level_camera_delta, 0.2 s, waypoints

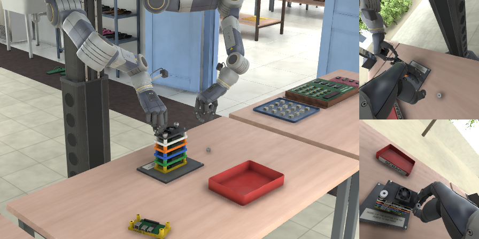R -67 726 1736, 0 100 0, 58 0 -81, 10, tips 16 32 124, 24 56 125, 6 58 126, -10 40 61, -21 39 55. L 109 741 1895, 0 100 0, 94 0 33, 22, tips 15 -28 124, 24 -65 125, 6 -65 125, -10 -40 66, -22 -39 60. Base. Camera 1686, 0 37 93, 100 -1 0

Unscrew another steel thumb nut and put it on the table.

R500499499500444500490t500512496i499496498m500495498r500500497l501500499 L500500500500500500499t500500500i500500500m500500500r500500500l500500499 B500500500
